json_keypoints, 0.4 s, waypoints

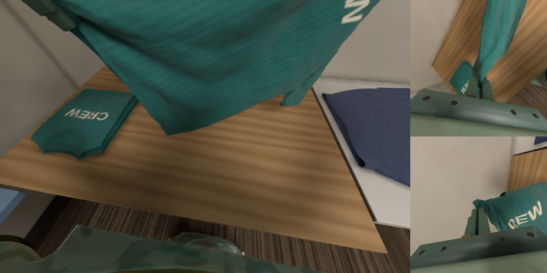R 630 -272 548, 88 5 -47, -46 -15 -87, 3. L 422 263 383, 50 0 -87, -80 -38 -46, 6. Base. Head 9 54. Camera 189 11 448, 58 9 -81, 15 -99 0
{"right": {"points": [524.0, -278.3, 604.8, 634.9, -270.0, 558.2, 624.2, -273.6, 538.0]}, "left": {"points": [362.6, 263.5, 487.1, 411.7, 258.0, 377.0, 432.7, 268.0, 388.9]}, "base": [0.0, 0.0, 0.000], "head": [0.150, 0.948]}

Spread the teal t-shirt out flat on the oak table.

{"right": {"points": [477.2, -297.5, 606.1, 584.7, -293.7, 551.8, 572.7, -295.4, 532.6]}, "left": {"points": [360.8, 282.1, 531.6, 424.2, 278.8, 429.0, 443.2, 285.0, 443.6]}, "base": [0.0, -0.1, 0.000]}
